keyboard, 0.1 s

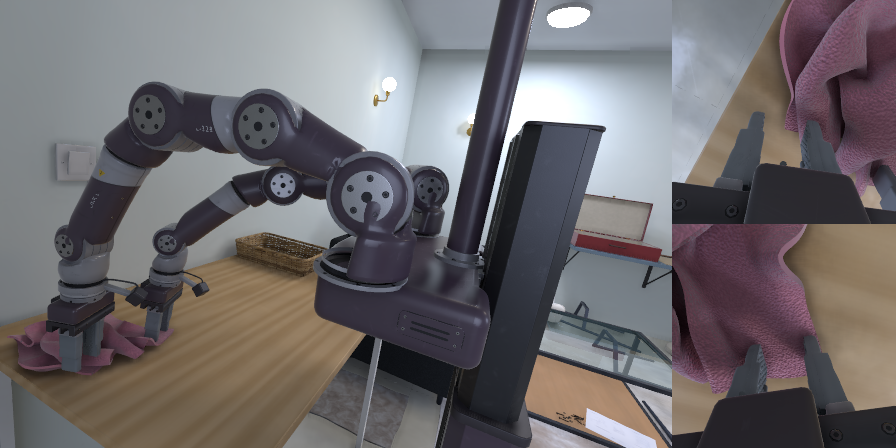R -355 445 687, -11 99 -2, -3 2 100, 36. L -413 420 537, -4 100 1, 3 -1 100, 36. Base. Camera 463, 3 19 98, 99 -14 0

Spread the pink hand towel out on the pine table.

L> d1 r1 s1
